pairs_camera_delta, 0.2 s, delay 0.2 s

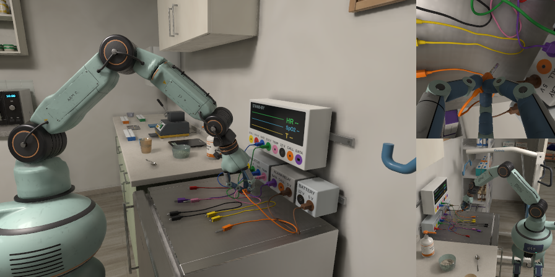R 127 164 877, 38 85 36, 91 -40 0, 4, tips 0 -13 146, 3 2 142, -12 7 146. Base. Camera 483, 0 -97 -24

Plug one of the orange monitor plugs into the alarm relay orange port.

position x=+21 y=-3 z=+28 rotation rx=+14.5 ry=+21.0 rz=-1.5 grip=-4 thumb thumb_x=+0 thumb_y=+5 thumb_z=-2 index index_x=+1 index_y=+0 index_z=+1 middle middle_x=+6 middle_y=-8 middle_z=-4
